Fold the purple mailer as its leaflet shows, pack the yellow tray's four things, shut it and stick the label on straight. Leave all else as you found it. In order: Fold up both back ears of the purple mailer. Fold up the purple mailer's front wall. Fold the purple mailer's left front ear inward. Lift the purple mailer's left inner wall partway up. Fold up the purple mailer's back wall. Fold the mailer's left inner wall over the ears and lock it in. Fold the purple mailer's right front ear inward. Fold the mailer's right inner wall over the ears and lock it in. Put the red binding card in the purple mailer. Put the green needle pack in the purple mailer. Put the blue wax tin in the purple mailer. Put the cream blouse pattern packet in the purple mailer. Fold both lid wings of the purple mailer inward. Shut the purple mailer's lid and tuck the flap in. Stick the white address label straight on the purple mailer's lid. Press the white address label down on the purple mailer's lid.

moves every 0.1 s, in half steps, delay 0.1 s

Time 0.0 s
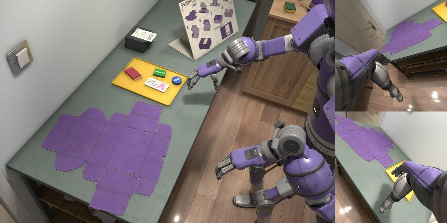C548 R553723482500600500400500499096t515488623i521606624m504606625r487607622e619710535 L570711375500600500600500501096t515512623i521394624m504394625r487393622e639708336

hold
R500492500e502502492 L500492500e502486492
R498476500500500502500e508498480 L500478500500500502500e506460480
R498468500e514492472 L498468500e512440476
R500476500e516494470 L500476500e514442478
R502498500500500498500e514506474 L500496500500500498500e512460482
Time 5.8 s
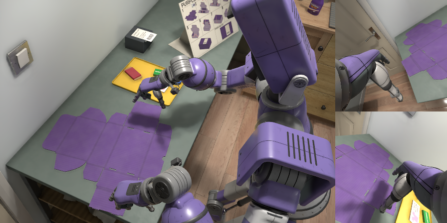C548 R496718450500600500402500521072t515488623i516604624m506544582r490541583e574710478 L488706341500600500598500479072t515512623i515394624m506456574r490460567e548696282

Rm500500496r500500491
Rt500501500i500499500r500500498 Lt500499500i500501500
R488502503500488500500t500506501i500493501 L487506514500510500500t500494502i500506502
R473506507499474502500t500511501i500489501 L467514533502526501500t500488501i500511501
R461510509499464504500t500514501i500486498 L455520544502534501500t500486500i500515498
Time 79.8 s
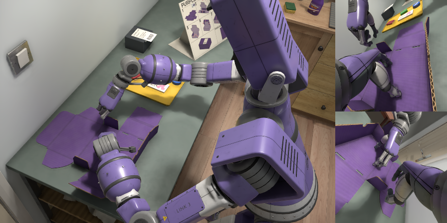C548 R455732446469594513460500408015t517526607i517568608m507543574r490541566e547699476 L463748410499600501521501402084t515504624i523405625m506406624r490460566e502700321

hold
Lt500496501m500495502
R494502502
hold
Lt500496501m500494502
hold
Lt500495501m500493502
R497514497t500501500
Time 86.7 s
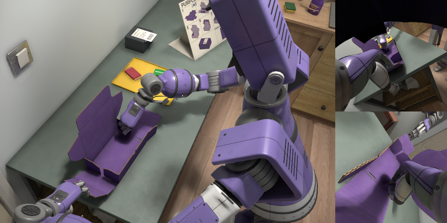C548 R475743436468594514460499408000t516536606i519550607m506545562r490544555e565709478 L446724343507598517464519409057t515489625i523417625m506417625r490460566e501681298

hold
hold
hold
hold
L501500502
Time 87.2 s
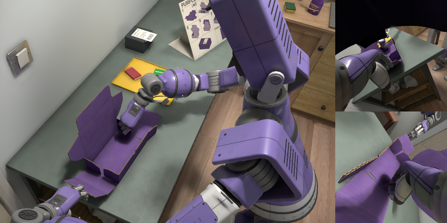C548 R475743436468594514460499408000t516536606i519550607m506545562r490544555e565709478 L446725343507598516463518409057t515489625i523417625m506417625r490460566e501681298

L501498502
hold
hold
hold
L490510525500504500500
L484516550500506500500
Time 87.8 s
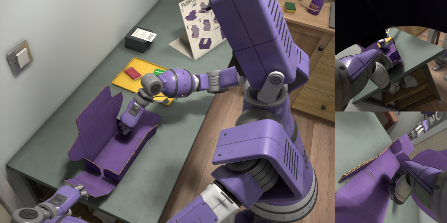C548 R475743436468594514460499408000t516536606i519550607m506545562r490544555e565709478 L446724344507598516463518409057t515489625i523417625m506417625r490460566e501681298

L499510566
L520502565500502500500e502508506
L532502565506502498500
L532502563514500493500m500498501
L529502562522500490500m500497501
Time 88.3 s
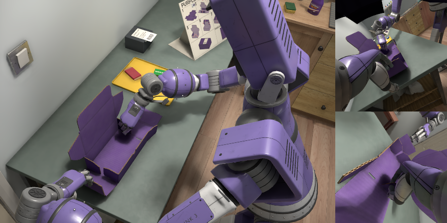C548 R475743436468594514460500409000t517536606i519550607m506545562r490544555e565709477 L449726361508598519460521411056t515489625i523418625m506419625r490460566e499685304

L528500558527500488500
L527504556531500486500
L528510558531500486500
L528516558527500488500
L528524558524500489500m500501500
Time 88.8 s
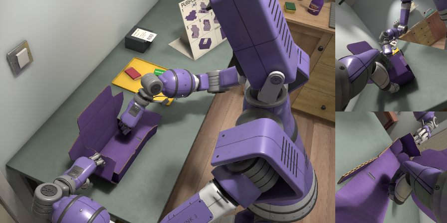C548 R475743436468594514460500409000t517536606i519550607m506545562r490544555e565709477 L456726375518589541464545418057t515489625i523418625m506416626r490460566e501692308

L524542555512504493500
L519552546498506501500t500498500i500502501m500503500
L510544528489504506500t500496500i500502500m500502500
Rt504516491i504484486 L503528509484502508500t500492500i500504500m500503500r500499498e496496500
L500518500486500507500t500494499e495490491
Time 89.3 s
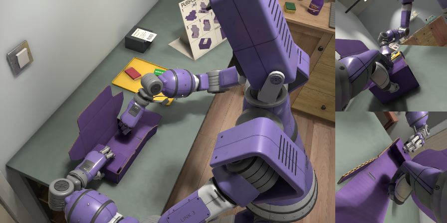C548 R475743436468594514460500409000t517536606i519550607m506545562r490544555e565709477 L462735388522586547463552423055t515488625i523418626m506418625r490460566e503699316

L497512497489500504500t500494499i500505500m500504499r500499498e495494493
L497510497491500503500t500495499i500506499m500505499r500500498e499496496
L499508496491500503500t500496500i500505500
L497502497491500505500t500496500i500505500m500504500
L499502496491500505500t500496500
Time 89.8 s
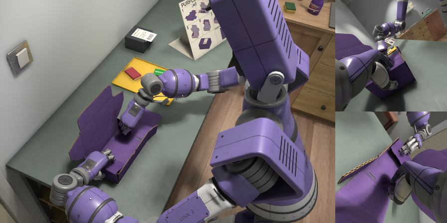C548 R475743436468594514460500409000t517536606i520550607m506545561r490544555e565709478 L462738387518591537461541418041t515480624i524424625m506423624r490459563e502697314

L499502496491500503500t500496500i500505500m500504500
L497502497491500503500m500504500
L496502495t500496499i500506499m500504499
L498502494496500501500t500496499i500506499m500505499
L499502496496500501500
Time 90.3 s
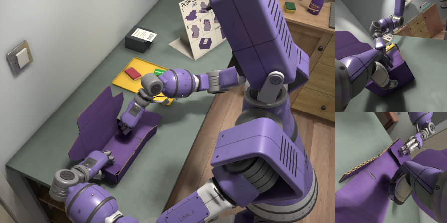C548 R475743436468594514460500408000t517536606i520550607m506545561r490544555e565709478 L461739386515594531459534415036t515476624i524426626m506425625r490459562e501696313

hold
Lt500497500m500503500
hold
Lt500496500i499505500
Lm500504499
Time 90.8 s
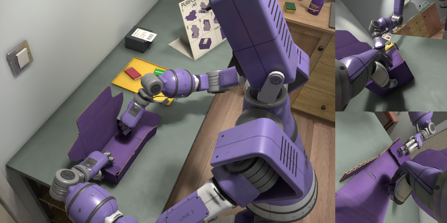C548 R475743436468594514460499408000t517536606i520550607m506545561r490544555e565709477 L461739386514595529459532415032t515475624i524428625m506427625r490459562e501696313

Lt501495499i499506499
Lt501494499i499506499m500505499
Lt501492498i500507498m500505499
Lt501491498m500505499r500500499
Lt501490498i500506499
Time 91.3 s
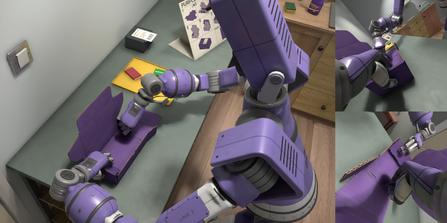C548 R475743436468594513460499408000t517536606i520550607m506545561r490544555e565709477 L461739386514595529459532415027t515473624i524431625m506431625r490459562e501696313

Lt501489497i499506499m500504499
Lt501489497i499506499m500505499r500499499
Lt501488497i499507499m500506499
Lt501488497i499507498
Lt501488497i499507498m499506498r500500499
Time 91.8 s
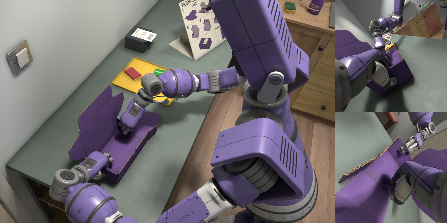C548 R475743436468594514460499408000t517536606i520550607m506545561r490544555e565709478 L461739385514595529459532415018t516468623i523435625m507435624r490458561e501696313

Lt501487496i499508498m499507498
Lt501487496i499508498r500500499
Lt501485495i499509498m500507497r500500499
Lt502483495i499509498m500508497
Lt502482494i499510497r500500499
Lt502480493i499511497m500509497r500499499
Lt502479492i499512496m500510496r500499499
hold
Lt502477491i498513496m499511495r500500499
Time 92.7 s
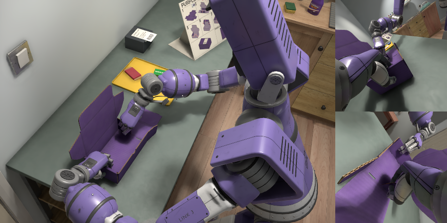C548 R475743436468594514460500409000t517536606i520550607m506545561r490544555e565709478 L461739386514595529459532415014t516466623i524438625m506437625r490458557e501696313

Lt502476490m499512495
Lt502475489i498514495r500500499
Lt503474489
Lt503473488i498515494m499513494r500499499
L495502493504500499500
L493506486509500497500
L493512488513500495500
L497514492514500493500
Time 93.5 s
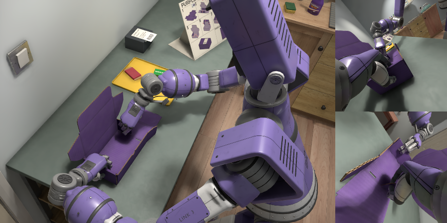C548 R475743436468594514460499408000t517536606i520550607m506545561r490544555e565709477 L460740384516593534460538417013t516465623i524437625m506437625r490457556e502696314

L499518496511500494500
L500520500505500496500t502476490i497517494m499516493r500500499
L503522503
L504522505
L504524505492500503500t503475489i497517494m499515493
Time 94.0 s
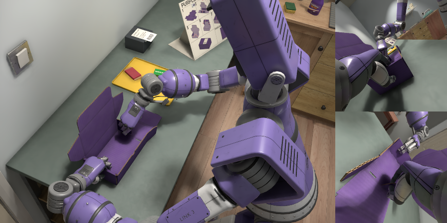C548 R475743435468594514460500408000t517536606i520550607m506545561r490544555e565709477 L460740384518590540461544419013t516463622i524436625m506435625r490456556e502697315

L505526507485500506500
L505526507479500508500
L504528505476500509500
L504528505476500509500
L504530505476500509500
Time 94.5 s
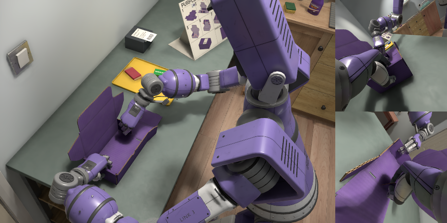C548 R475743436468594514460500408000t517536606i520550607m506545561r490544555e565709477 L460740385512595528458530414013t516464622i524436625m506436624r490457555e501696314

L503530503482500504500
hold
hold
L500516496501500497500t502476490i498515495m499513496
L497502492506500493500t502480492i498514496m499511497
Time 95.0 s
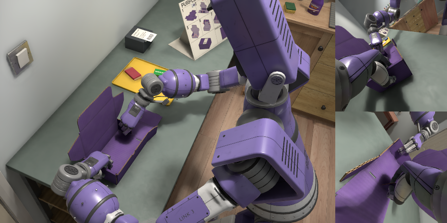C548 R475743436468594514460499408000t517536606i520550607m506545561r490544555e565709477 L460740385509597522458524413013t516464622i523436625m506436624r490457555e501695313

L497500492514500491500t502482493i499512496m500510497
L497500492519500489500t502484495i499512497
L498504494522500490500t502485495i499511497m500510497
L499512496518500491500t501486496m499509497
L500520500511500494500t501487496
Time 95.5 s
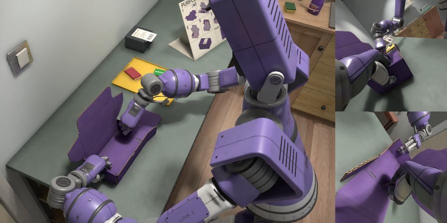C548 R475743436468594514460500408000t517536606i520550607m506546561r490544555e565709478 L460740384517591537460541418013t516464623i524436626m506436625r490457556e502697315

L503526501505500496500t501488496
L503530503i498510496
L504530505
Rt504516492 L505532507489500500500i498510497m500508497
L505532507484500502500t500489497
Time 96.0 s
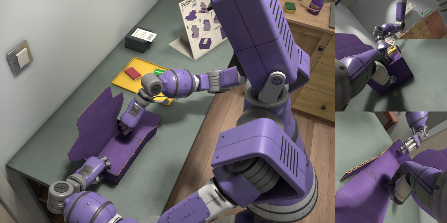C548 R475743435468594514460499408000t517536606i520550607m506546561r490544555e565709477 L460740384517590539460543419013t516464622i524435625m506435625r490456556e502698315

L505534507479500506500
L507536506474500505500i499510497e496494495
L507536506472500506500
L507538506472500506500
hold
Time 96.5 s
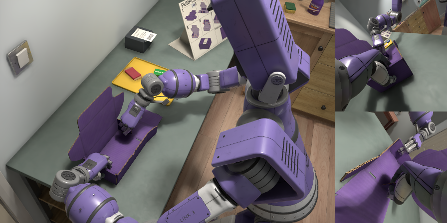C548 R475743435468594514460500408000t517536606i520550607m506546561r490544555e565709477 L459740385508597524458525413013t517464623i524435625m507435625r490457552e501695312

hold
hold
hold
hold
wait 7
L504518492497500492500t502479492i498513496m499511496r500501501
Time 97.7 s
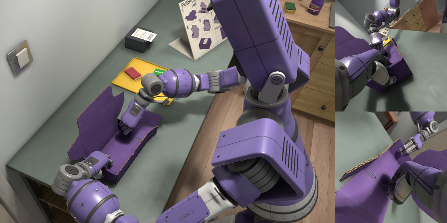C548 R475743436468594514460500408000t517536606i520550607m506545561r490544555e565709477 L460741385507597522457523413014t516465623i524437625m506436624r490456555e501695313

L502502489505500490500t503474488i498516494m499514494
L498498490514500486500t503473488m499515494
L497498491520500486500
L498504494521500488500i497515495
L499512496517498489500
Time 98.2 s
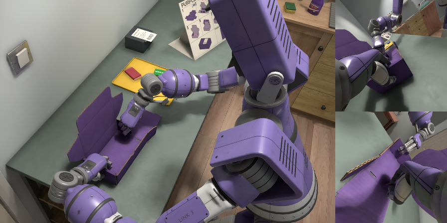C548 R475743435468594513460499408000t517536606i520550607m506545561r490544555e565709478 L460740384515594532459535416011t516465623i524439625m506439625r490457557e502696313

L502522499512500491500
L503530501506500493500
L503532503
L504534505
L505534507490498497500
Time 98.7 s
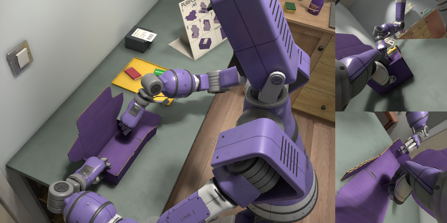C548 R475743436468594514460500408000t517536606i520550607m506545561r490544555e565709477 L460740384517590541459544420011t516464623i523439625m506438625r489456559e502697315

L505536507483498500500
L507538506477498502500
L507540506474498503500
L507540506472500504500
L506542504474500503500
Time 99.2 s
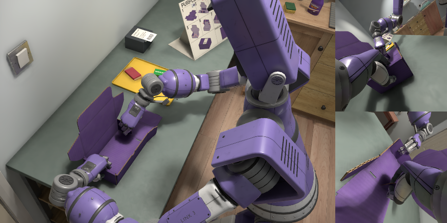C548 R475743436468594514460500408000t517536606i520550607m506545561r490544555e565709477 L459740385510595529458530415010t516464623i524439625m506438625r490457555e501696313

L505542502480500499500
hold
hold
hold
hold
